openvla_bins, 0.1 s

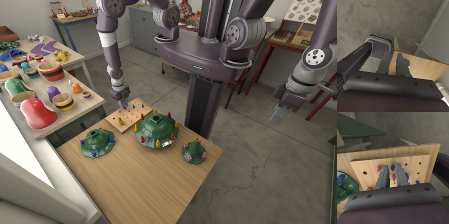R -262 -41 892, -1 71 70, 57 -57 59, 22. L 376 17 527, -2 71 71, -57 58 -59, 22. Base. Camera 1429, 1 -71 -70

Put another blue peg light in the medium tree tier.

128 129 129 128 128 128 59 128 128 128 128 128 128 59 128 128 128
